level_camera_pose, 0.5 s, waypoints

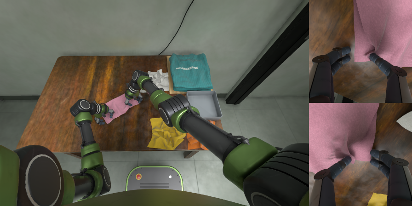R -136 841 484, 1 100 1, 86 -1 51, 42, tips 0 -29 146, 12 30 147, -12 30 146. L -308 841 363, -1 100 -1, 80 1 60, 42, tips 0 30 146, 12 -30 147, -12 -30 147. Base. Head 0 60. Camera 859, 0 87 50, 100 0 0
R466710371501600501586499551042t500500500i500500500m500500500 L423710341499600499580501560042t500500500i500500500m500500500 B500500500 E500500

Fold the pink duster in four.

R469710372498600508586498551043t500499500i500499500 L420709339498600499580502560044 E501500
